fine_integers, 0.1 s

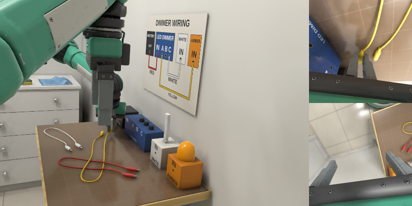R 450 -336 288, 0 0 -100, 0 100 0, 110. L 562 235 31, 10 33 -94, -96 28 -1, 11. Base. Camera 396 -806 424, 30 92 -25, 95 -29 8
44952,-33605,28814,4,-31396,-23,11000,56201,23465,3077,-17095,22719,2914,1055,0,0,0

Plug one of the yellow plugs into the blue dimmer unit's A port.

44943,-33603,28817,4,-31394,-42,11000,56439,22613,4503,-15207,23952,2678,13,-1,-2,1
